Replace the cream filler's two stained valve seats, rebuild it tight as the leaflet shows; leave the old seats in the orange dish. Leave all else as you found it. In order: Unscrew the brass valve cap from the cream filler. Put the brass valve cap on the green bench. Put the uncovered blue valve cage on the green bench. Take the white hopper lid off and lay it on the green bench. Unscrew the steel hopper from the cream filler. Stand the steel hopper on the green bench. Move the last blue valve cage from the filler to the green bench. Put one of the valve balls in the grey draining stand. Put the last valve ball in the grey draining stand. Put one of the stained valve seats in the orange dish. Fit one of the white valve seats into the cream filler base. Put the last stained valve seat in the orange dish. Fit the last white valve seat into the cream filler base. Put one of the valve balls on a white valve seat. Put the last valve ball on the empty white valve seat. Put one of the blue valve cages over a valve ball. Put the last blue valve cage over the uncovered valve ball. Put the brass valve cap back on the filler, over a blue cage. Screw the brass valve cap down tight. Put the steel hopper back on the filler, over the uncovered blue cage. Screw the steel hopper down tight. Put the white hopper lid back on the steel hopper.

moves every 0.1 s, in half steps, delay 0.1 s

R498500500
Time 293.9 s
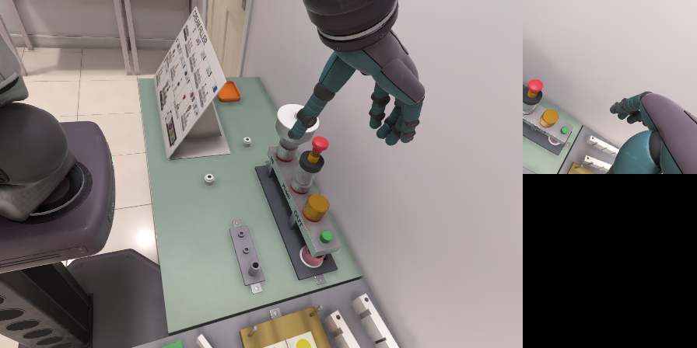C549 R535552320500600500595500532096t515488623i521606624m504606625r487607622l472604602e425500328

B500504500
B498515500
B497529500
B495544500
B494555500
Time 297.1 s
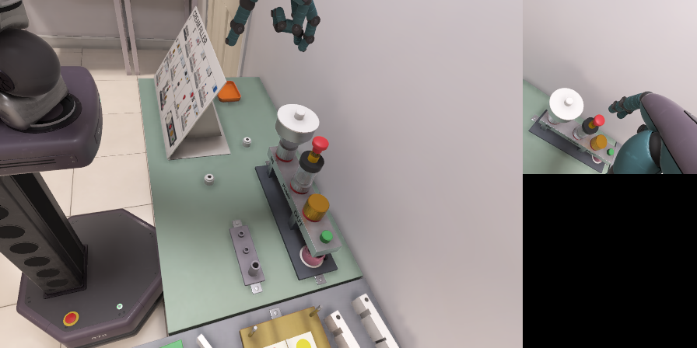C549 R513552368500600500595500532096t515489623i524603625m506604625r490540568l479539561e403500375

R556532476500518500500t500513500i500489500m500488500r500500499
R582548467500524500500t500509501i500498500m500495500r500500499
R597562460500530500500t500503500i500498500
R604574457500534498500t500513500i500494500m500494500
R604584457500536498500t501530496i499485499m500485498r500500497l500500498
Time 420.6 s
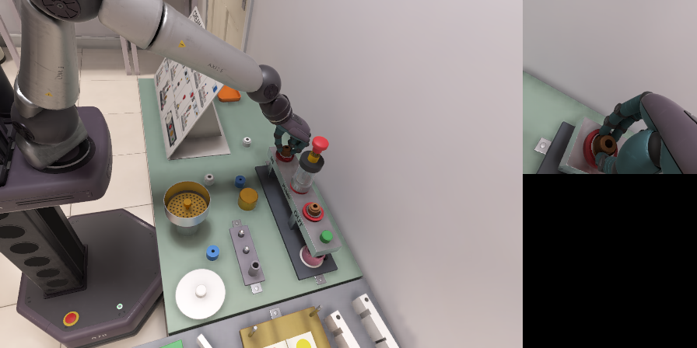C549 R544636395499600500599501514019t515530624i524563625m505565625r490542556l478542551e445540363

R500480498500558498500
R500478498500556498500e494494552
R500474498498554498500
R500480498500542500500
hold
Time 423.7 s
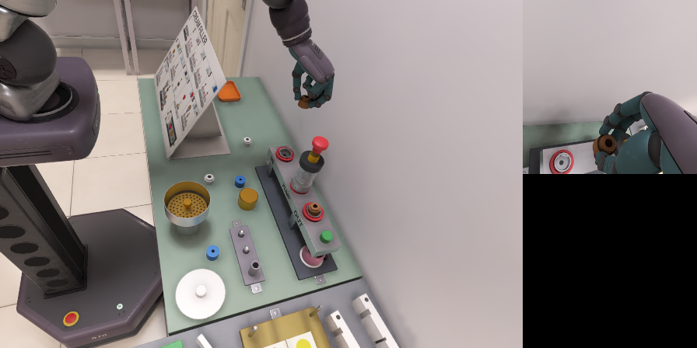C549 R545592395500600500595500469019t515530624i524564625m505565625r490543556l478542551e443499375

hold
hold
hold
R491504513500488500500
R484514528500476500500
R475524546500462500500
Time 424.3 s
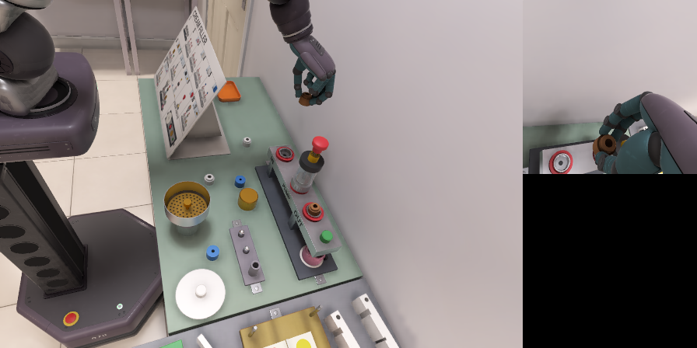C549 R544592396500600500596500472019t515530624i524564625m505565625r490543556l478542551e443498374

R471530555500454500500
R468532559500450500500t504526490i497485494m501487494
R468532561500448500500
R467534563500448500500
R469534563500448498500
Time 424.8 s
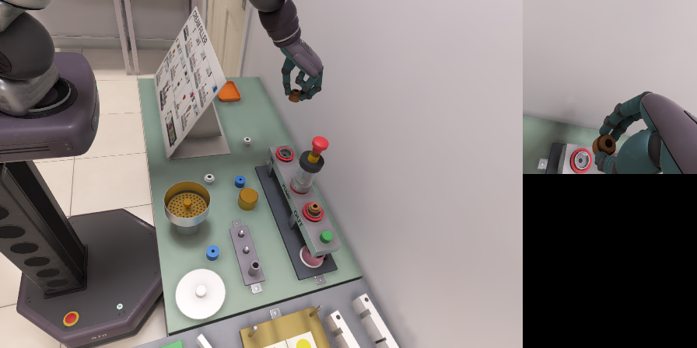C549 R539598406500600500600500502019t516530624i524564625m507565625r490543556l478542551e443499372

R467536563500448500500
R469534563502448500500
R467534563502448500500
R469534563502450500500
R469534563500450500500
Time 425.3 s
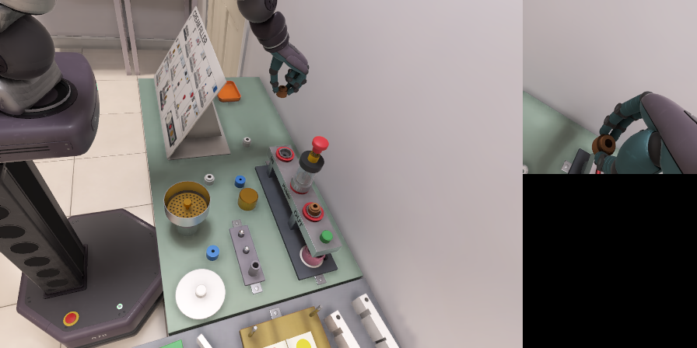C549 R533605419500600500594500535019t516530624i524564625m507565625r490543556l478542551e449502367

R469534563500448500500
R469536563500448500500
R469534563502448498500e563552449
R469534563502448498500e566558452
R469534563502448500500
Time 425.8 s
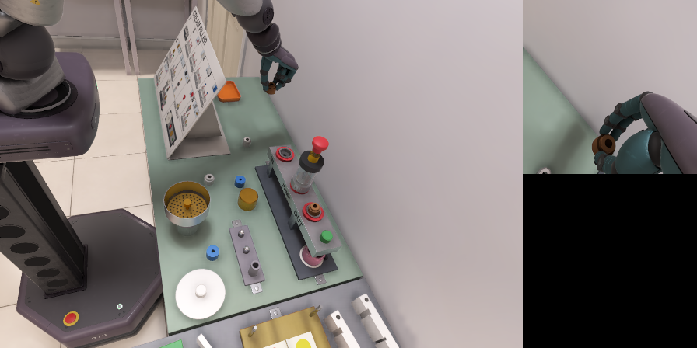C549 R528612431500600499576500565019t516530624i524564625m507565625r490543556l478542551e459509360

R471534564502448500500
R471534564502450500500
R473534564502450500500
R471534564500450500500
R473536564500448500500t502526490i497485495
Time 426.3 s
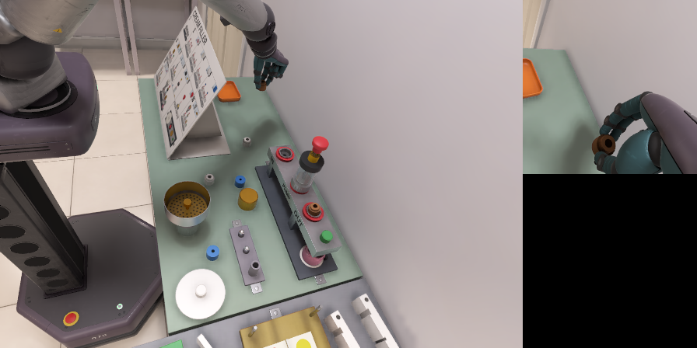C549 R523619444500600500550500586019t516530624i524564625m507565625r490543556l478542551e473523353

R473536564500448498500
R473538564502448500500
R473538564502448500500
R473538564502448500500
R471538564502448500500
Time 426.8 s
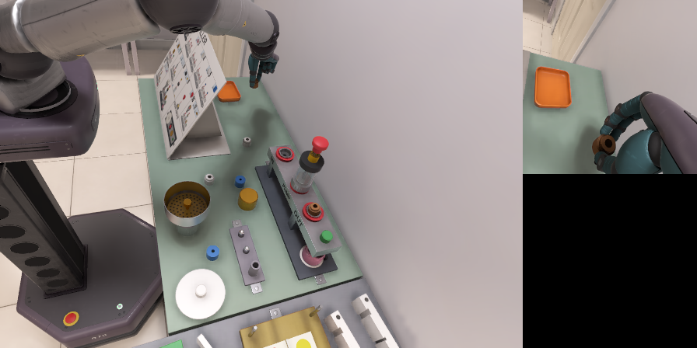C549 R518627456500600500518500598019t516530624i523564625m507565625r490543556l478542551e484541354

R471538564500448500500e546596537
R470538561500448500500e540592546
R468538561500448500500e534588554
R466538561500450500500e529582561
R462538558500450500500
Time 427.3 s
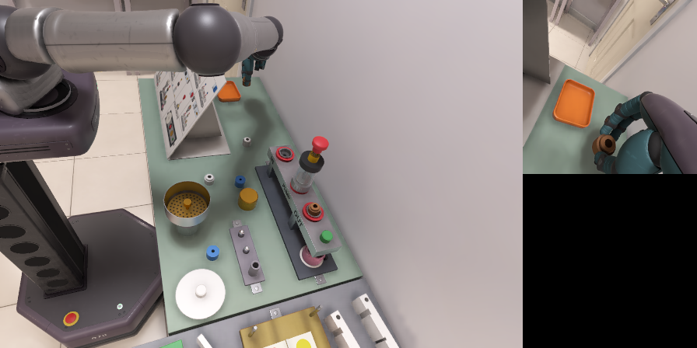C549 R513634468500600500484500599019t516530624i523564625m507565625r490543556l478542551e492558363

R460538557500450500500
R459540553500448500500
R457540553502448500500
R455540552502448500500t501526490i498485495
R456540550502448500500
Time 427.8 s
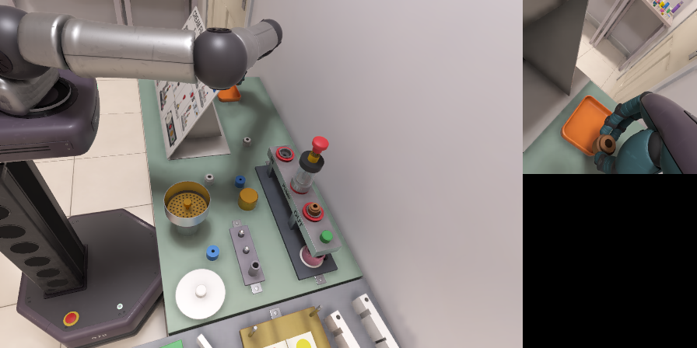C549 R505642479500600500452500588019t516530624i523564625m507565625r490543556l478542551e495571377

R456536546500452498500
R462532539500458498500
R472520527500472498500
R485510513500484500500
hold
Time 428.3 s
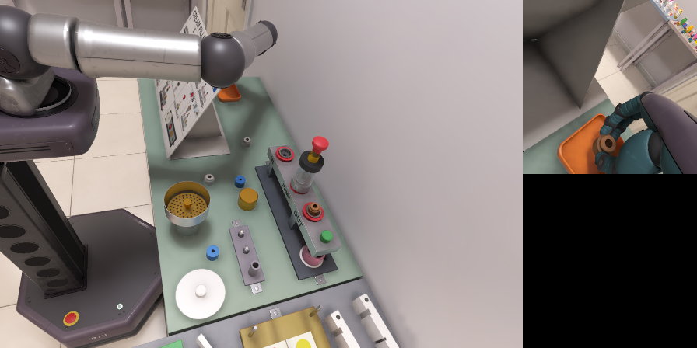C549 R498648488500600500429500571019t515530624i523564625m507565625r490543556l478542551e494577389

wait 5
R501498496
hold
hold
R499498496e499490504
Re496464509
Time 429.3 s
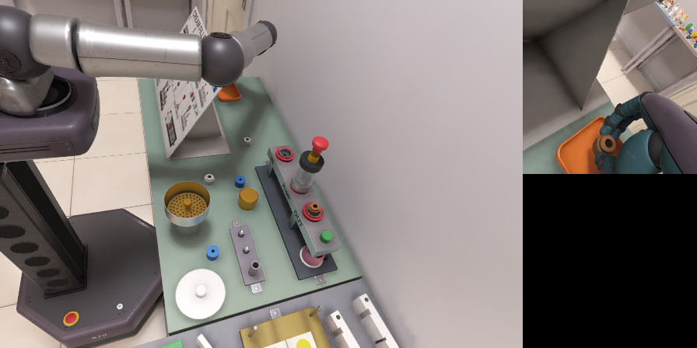C549 R498649488500600500428500570019t515530624i523564625m507565625r490543556l478542551e494577389

Re493442523
Re487422534
Re482418539
Re477420544
Re475426546
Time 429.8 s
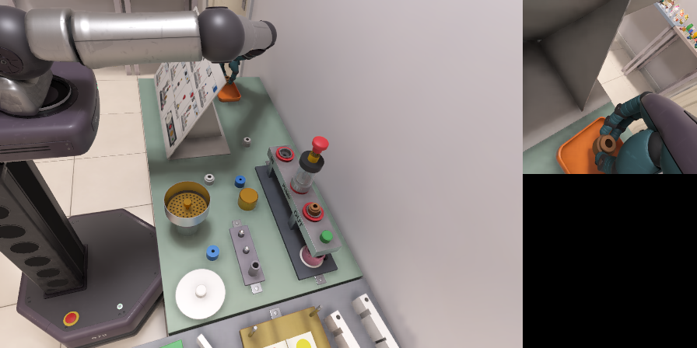C549 R498649488500600500428500569019t515530624i523564625m507565625r490543556l478542551e492564395

Re470430551
Re469440553
Re465444554
Re460446557
Re458452561
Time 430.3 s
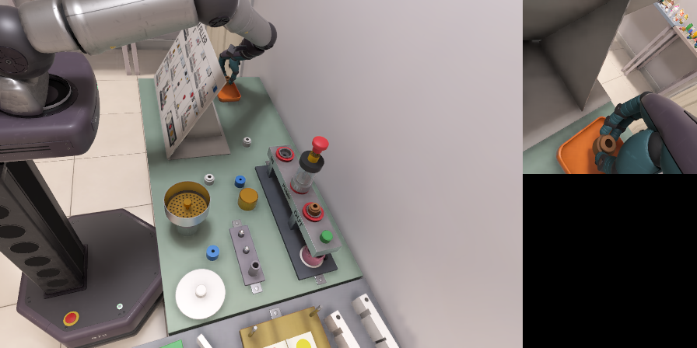C549 R498649488500600500428500569019t515530624i523564625m507565625r490543556l478542551e485551404

Re464464550
hold
hold
hold
hold
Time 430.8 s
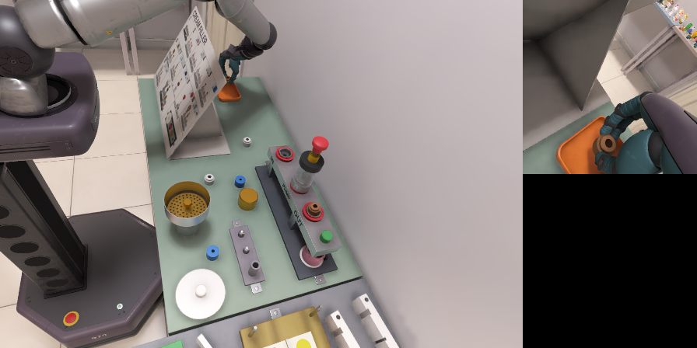C549 R498649488500600500428500570019t515530624i523564625m507565625r490543556l478542551e481547410

hold
R500510498
R503522496i498486496m499486494
R505534495
R505540495
R505542497
R501544496
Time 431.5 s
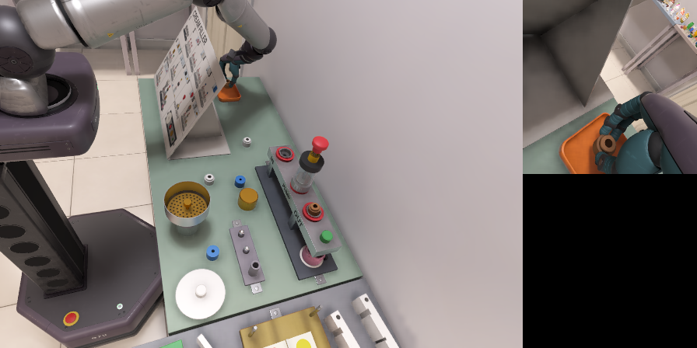C549 R499654487500600500428500569019t515530624i524564626m506565625r490543556l478542551e482551411

R498542498
R498538498t502519493i499489496m499489495
R498526498t501507499i499496499m500496499
Rt500499500i500501500m500501500
Rt500497500i499504500m501504500
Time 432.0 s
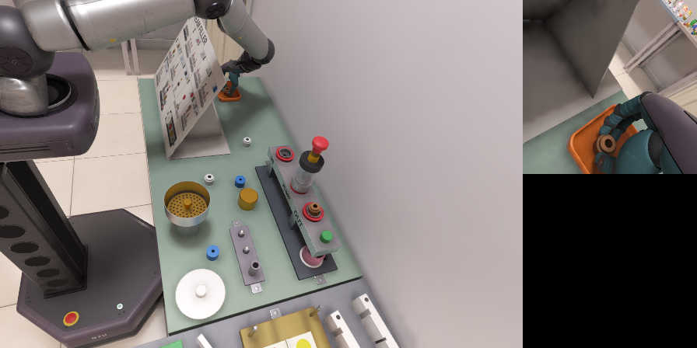C549 R499661487500600500428500570021t515529624i524564625m506565625r490543556l478542551e483556412

R498500498500498500500t500496499i500506500m500506500
Rt500493500i500508500m500508500r500498504l500498504
Ri500506500m500505500l500499503
Ri500503500m500502500r500498507l501498506
Rt500499500l501499503
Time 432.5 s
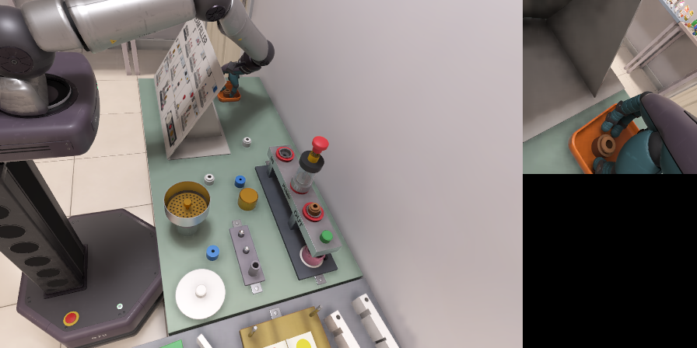C549 R499662487500600500428500569036t515522624i524573626m506573625r490541559l478540553e483556412

Ri500499500m500499500l500500502
Rr500500502l500500502
R500494498t500496500i500503500m500503500r500500502l501499502
R500478498i500504500m500504500r500500502l501499503
R501460496
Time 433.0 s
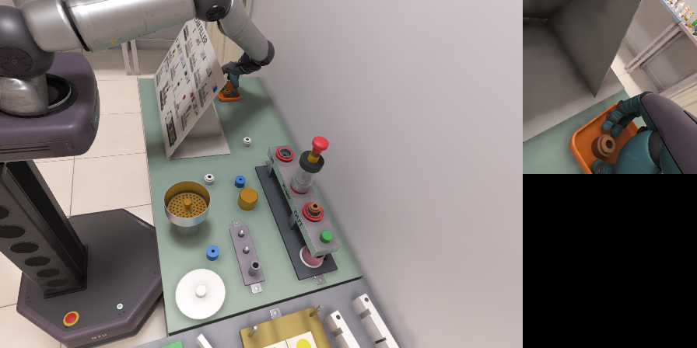C549 R499661487500600500427500569041t515519624i524575626m506575625r490541565l479539558e483556412

R503444486500504498500r500499501
R510438471500506500500
R526450440500512500500
R541468406500516500500
R552484378500522500500
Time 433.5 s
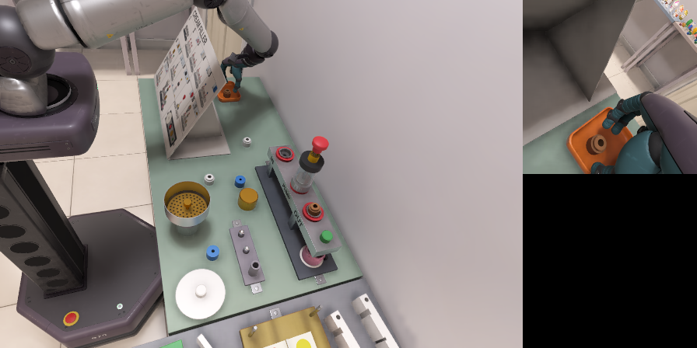C549 R502652481500600500431500572044t515517624i524576626m506576625r490540566l479539559e483547405

R555492362500524500500e514462407
R555494356500524500500e510464406
R551496353500524500500
R551496353500524500500
R547498352500524500500
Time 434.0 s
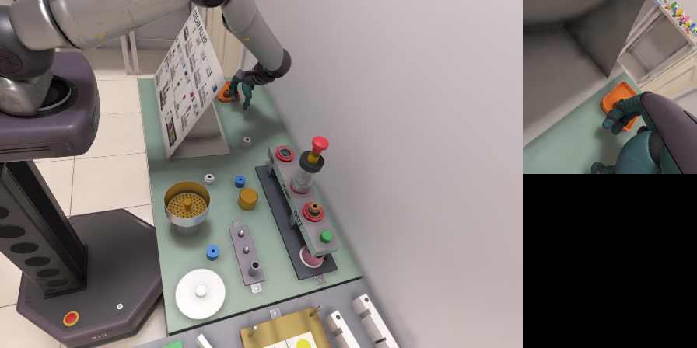C549 R513651454500600500443500582044t515517624i524576626m506576625r490540566l479539559e485540387

R538502359500522500500
R528508369500520500500
R516512389500516500500
R507516412500514500500
R503512444
